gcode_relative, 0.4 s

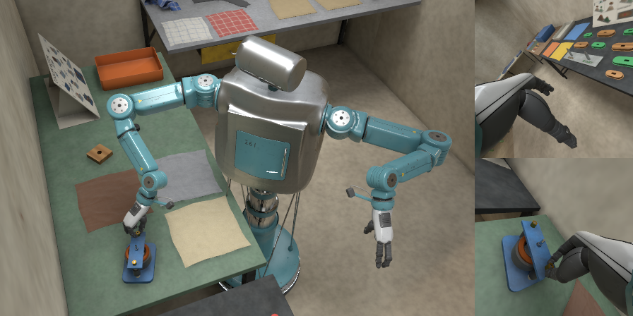R 471 -344 116, 1 0 -100, 86 -52 0, 1, tips 12 35 125, 17 57 126, 6 45 69. L 400 430 332, 0 0 -100, -88 -47 0, 96, tips 15 12 123, 21 -106 124, 4 -106 125. Base. Camera 1245 240 1512, -65 -19 -73, -32 95 3

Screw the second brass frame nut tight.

T1 G91 G1 X0.0 Y0.0 Z0.0 A0.0 B0.0 C0.0 S6.4
T1 M100 (thumb) -2.1 -15.9 3.2
T1 M100 (index) -3.1 15.4 3.8
